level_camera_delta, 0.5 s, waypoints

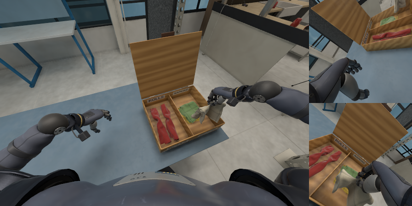R 309 452 320, 0 100 0, -40 0 92, 0, tips 17 45 123, 23 57 127, 4 51 124, -13 48 121, -28 50 110. L -271 513 228, 0 100 0, -47 0 -88, 62, tips 15 -8 124, 21 -85 125, 4 -86 125, -13 -86 122, -27 -89 109. Base. Head 0 54. Camera 716, 0 81 58, 100 0 0

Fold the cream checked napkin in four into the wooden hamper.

R514548504498500499500t501519491i497484493m501495497r500500500l500500500 L500500500500500500501t500500500i500500500m500500500r500500500l500501500 B500500500 E500500
